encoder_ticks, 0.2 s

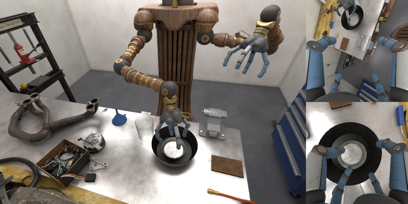R joints 8 81 -84 74 68 -80 129, 815 133 133, 27 13 -95, 45 -89 0, 116, tips 0 -63 179, 89 0 179, 0 73 179, -34 0 179. L joints 93 78 -50 128 104 -97 96, 498 452 415, 44 -28 -85, -51 -86 2, 167, tips 0 93 179, 94 0 179, 0 -94 179, -94 0 179. Torso joints 378. Camera 1365 213 856, -73 -24 -64, -26 96 -7
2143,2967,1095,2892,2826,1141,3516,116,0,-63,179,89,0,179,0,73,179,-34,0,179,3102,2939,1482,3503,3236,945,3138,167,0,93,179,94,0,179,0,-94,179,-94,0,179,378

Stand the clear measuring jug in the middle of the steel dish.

2177,2998,1115,2948,2843,1099,3546,94,0,-50,179,78,0,179,0,61,179,-35,0,179,3061,2942,1449,3550,3192,988,3215,168,0,97,179,93,0,179,0,-93,179,-93,0,179,378
